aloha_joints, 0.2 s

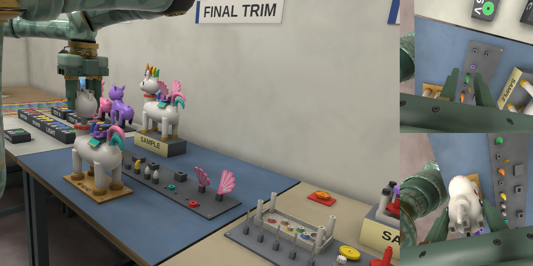R joints 106 4 -100 102 -112 95 -19, 373 50 205, 0 1 -100, 100 -7 0, 55. L joints 90 48 -86 103 120 -109 -4, 482 238 181, 0 0 -100, 100 -7 0, 28. Torso joints 339. Base. Camera -50 -652 355, 77 59 -25, 62 -78 8
[1.571, 0.845, -1.504, 1.798, 2.099, -1.903, -0.074, 0.25, 1.844, 0.077, -1.737, 1.775, -1.948, 1.655, -0.328, 0.50, 0.339, 0.000, 0.000, 0.000]

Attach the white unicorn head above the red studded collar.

[1.571, 0.845, -1.504, 1.798, 2.099, -1.903, -0.074, 0.25, 1.830, 0.075, -1.749, 1.773, -1.959, 1.642, -0.321, 0.42, 0.339, 0.000, 0.000, 0.000]
